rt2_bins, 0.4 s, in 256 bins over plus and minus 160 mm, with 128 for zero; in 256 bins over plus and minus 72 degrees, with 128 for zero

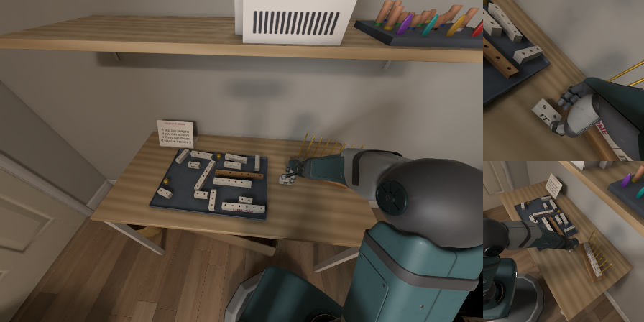R 510 291 804, 0 -1 -100, 85 53 0, 34, tips 15 22 124, 24 72 125, 6 72 125. Base. Head 35 49. Camera 4 218 1437, 54 38 -75, 58 -81 0

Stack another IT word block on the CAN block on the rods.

0 128 127 114 130 130 123 163 128 128 128 128 128 128 128 128 128 128 128 128 128 128
